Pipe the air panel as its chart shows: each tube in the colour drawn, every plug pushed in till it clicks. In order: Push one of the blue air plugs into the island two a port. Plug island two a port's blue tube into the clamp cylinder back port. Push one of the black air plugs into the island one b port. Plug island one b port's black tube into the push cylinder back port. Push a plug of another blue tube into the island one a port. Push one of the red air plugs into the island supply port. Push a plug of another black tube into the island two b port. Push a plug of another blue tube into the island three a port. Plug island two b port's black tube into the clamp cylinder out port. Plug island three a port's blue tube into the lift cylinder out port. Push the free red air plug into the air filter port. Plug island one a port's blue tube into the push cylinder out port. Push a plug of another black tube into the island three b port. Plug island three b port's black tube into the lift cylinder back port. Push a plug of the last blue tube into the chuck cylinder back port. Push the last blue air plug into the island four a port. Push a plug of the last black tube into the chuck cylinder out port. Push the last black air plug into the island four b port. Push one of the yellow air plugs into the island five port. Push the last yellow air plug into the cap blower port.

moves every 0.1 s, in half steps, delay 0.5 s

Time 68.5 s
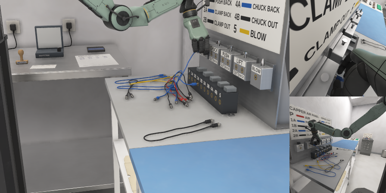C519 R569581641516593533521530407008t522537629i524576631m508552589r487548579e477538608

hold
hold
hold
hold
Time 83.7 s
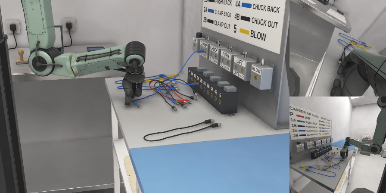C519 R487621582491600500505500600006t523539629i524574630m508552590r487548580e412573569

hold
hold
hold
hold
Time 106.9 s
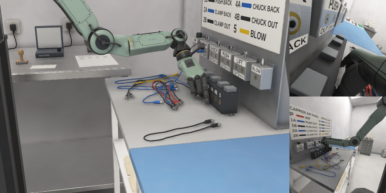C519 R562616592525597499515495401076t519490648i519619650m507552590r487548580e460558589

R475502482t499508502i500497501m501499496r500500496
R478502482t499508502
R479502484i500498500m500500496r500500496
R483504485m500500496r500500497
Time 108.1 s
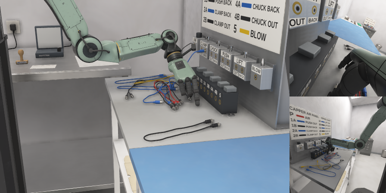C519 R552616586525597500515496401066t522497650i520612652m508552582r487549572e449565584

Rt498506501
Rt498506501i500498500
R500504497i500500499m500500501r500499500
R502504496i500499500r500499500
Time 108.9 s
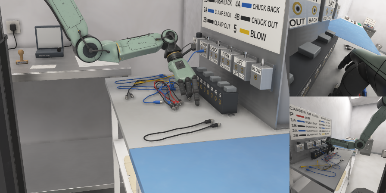C519 R552616586525597500515497401064t522499650i520609652m508554576r487552568e449565584

Rt500506500i500498500m500500499
Rt500506500i500498500
Rt500506500i500498500r500500499
Ri500498500
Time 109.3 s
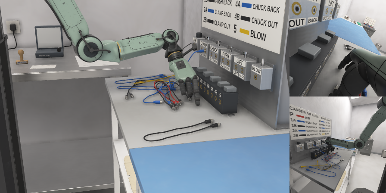C519 R552616585525597501514497401062t520500649i520609651m508554577r487551568e450564584

R500506497496502501500t500505500i500498500m500500501r500499500
R502508499496504501500
R502512499497506500500t500506500i500498499r500499501
R502516499497506500500t500506500
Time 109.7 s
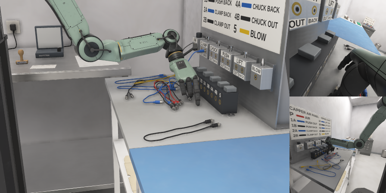C519 R553616585525597501514497401058t520503649i520606651m508554576r487552568e450564584

R502520499496506501500t501508500i500497499
R502522499496506501500t502511500i500495500
Rt502512500i500494500r500501500
Rt502512500i500495500m500500499
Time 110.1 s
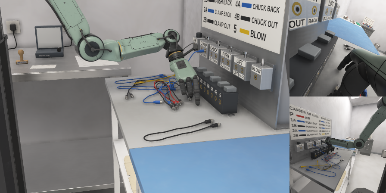C519 R553616585524597500512496401056t519504649i520604651m508554576r487551568e451563585

Ri500496500r500501499
Rt502512501
Rt502512500i500498500
hold
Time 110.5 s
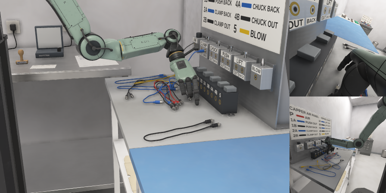C519 R553616586525597500509498400052t518506648i520600650m508554577r487551568e452563585

hold
hold
hold
hold
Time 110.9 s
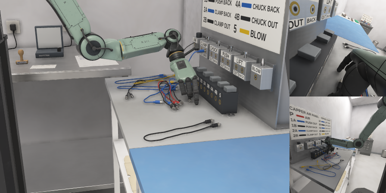C519 R553616586525597501509499400048t517507648i520595650m508554576r487552567e452563585

hold
hold
R502520496
hold
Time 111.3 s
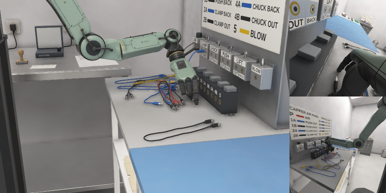C519 R553616586525597501509499400047t517508648i520594650m508554576r487552567e452563585

hold
hold
Rt501506500
hold
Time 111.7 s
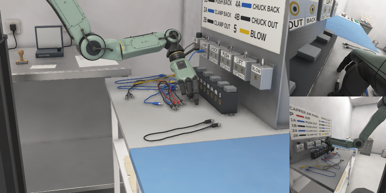C519 R553616586525597501508499400044t518511648i520594650m508554576r487552567e452563585

hold
hold
hold
hold
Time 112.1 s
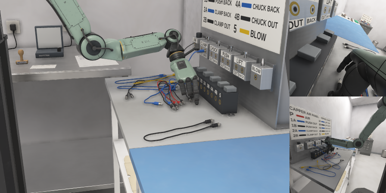C519 R553616586525597501508498400041t519513648i520594650m508554576r487552567e452563585

hold
hold
hold
hold
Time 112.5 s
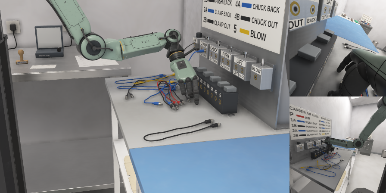C519 R553616586525597500508498400041t519514648i520594650m508554576r487552567e452563585

hold
hold
hold
hold
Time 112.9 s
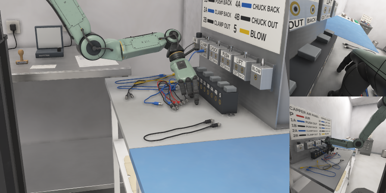C519 R553616586525597500508498400041t519514648i520594650m508554576r487552567e452563585

hold
hold
hold
hold
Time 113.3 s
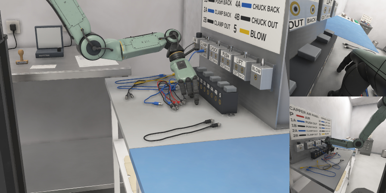C519 R553616586525597500508498400041t519514648i520594650m508554576r487552567e452563585

hold
hold
hold
hold
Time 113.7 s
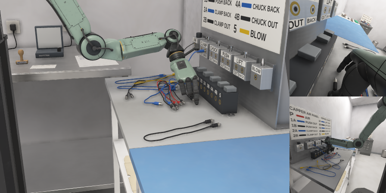C519 R553616586525597500508498400041t519514648i520594650m508554576r487552567e452563585

hold
hold
hold
hold
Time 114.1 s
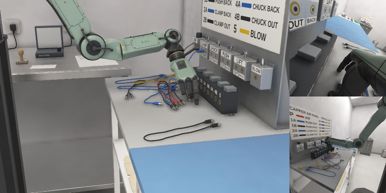C519 R553616586525597500508498400041t519514648i520594650m508554576r487552567e452563585

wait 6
R499512493491504502500
R496506488488506502500
R496504483490508500500
R494506479493510501500
R495506484
hold
R500508497
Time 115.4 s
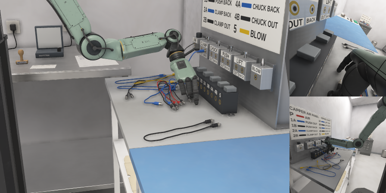C519 R553616585524597499507497400041t520514648i520594650m508554576r487552567e453563585

hold
hold
R498508491500504500500t500500501i500502500
R496508485503506500500m500500501r500499501
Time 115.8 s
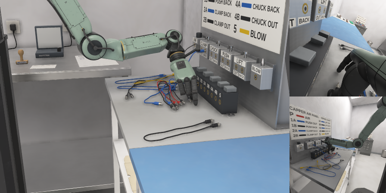C519 R552616582524597495502494400038t521516648i520594650m508554576r487552567e453562585

R497510484503508500500t500503500i500500499
R500514490503510500500t499504500i500501500
R503520495503508500500t499506500i500499500
R507528499501508502500t500504499i500501500
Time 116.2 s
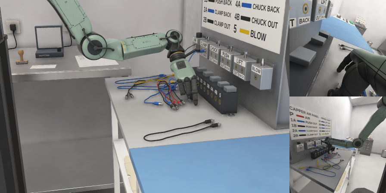C519 R552616582524597495502494400038t520517648i520594650m508554576r487552567e453562585

R507534502498512501500t501505500i500498500
R504540505497514503500t503505500
R502542506499516506500
R499544508502518506500m500500499r500501499
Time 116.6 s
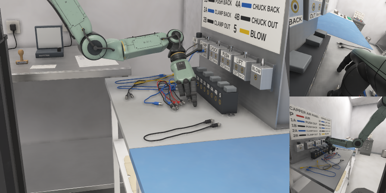C519 R552616581525597498496499400042t519514648i520595650m508554577r487551568e454562584

R495544509504522505500
R490544510505526503500
R490544510507530502500
R490544513508532504500
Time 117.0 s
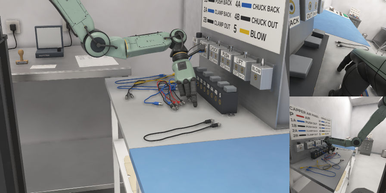C519 R553616581525597497488500401039t518517647i521598650m508554577r487551568e457560585

R490544516511532504500
R490544516514534504500
R488544517515534503500
R488546517516532500500
